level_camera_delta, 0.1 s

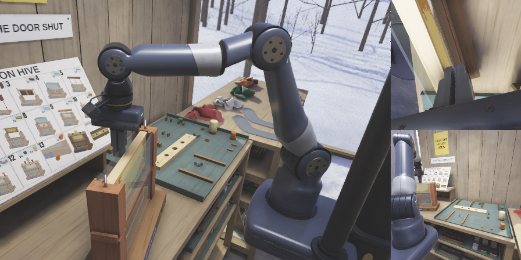R -156 355 584, 0 100 0, -99 0 12, 3. Base. Camera 639, 4 43 90, 100 -9 0

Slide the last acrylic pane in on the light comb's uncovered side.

R500505500500500500497 B500500500
